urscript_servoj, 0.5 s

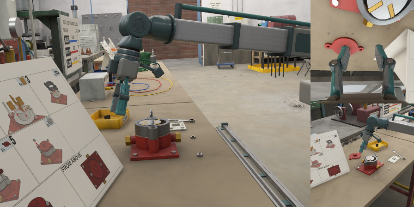R joints -21 98 187 187 3 -81 7, 878 337 110, 25 16 -95, -27 96 9, 50. Torso joints 522. Base. Camera 829 1253 302, -5 -98 -20, -100 7 -5
servoj([-0.3721, 1.7085, 0.187, 0.187, 0.0565, -1.4087, 0.1147])
rq_move(121)
set_torso([0.522])
set_base([0.000, 0.000, 0.0000])

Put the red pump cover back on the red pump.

servoj([-0.3680, 1.6937, 0.199, 0.199, -0.0227, -1.3807, -1.0683])
